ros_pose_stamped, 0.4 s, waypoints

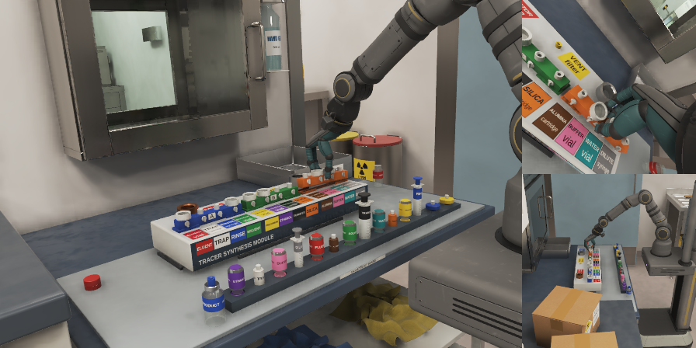R 553 -34 879, -9 0 -100, 100 -1 -9, 14, tips 12 21 105, 20 48 106, 3 48 105. Base. Camera -170 691 1145, 77 -59 -25, -62 -78 -7
pose: {position: {x: 0.5526, y: -0.0341, z: 0.8795}, orientation: {x: -0.710, y: -0.703, z: 0.032, w: 0.029}}
gripper: {position: 0.0142}
thumb: {thumb_x: 0.0120, thumb_y: 0.0210, thumb_z: 0.1047}
index: {index_x: 0.0199, index_y: 0.0481, index_z: 0.1056}
middle: {middle_x: 0.0027, middle_y: 0.0476, middle_z: 0.1051}
base: {forward: 0.0000, left: 0.0000, turn_left: 0.000}

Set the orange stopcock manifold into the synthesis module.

pose: {position: {x: 0.5578, y: -0.0350, z: 0.8781}, orientation: {x: -0.710, y: -0.703, z: 0.032, w: -0.026}}
gripper: {position: 0.0003}
thumb: {thumb_x: 0.0129, thumb_y: 0.0451, thumb_z: 0.0967}
index: {index_x: 0.0178, index_y: 0.0371, index_z: 0.1014}
middle: {middle_x: 0.0041, middle_y: 0.0344, middle_z: 0.0979}
base: {forward: -0.0001, left: 0.0001, turn_left: 0.000}
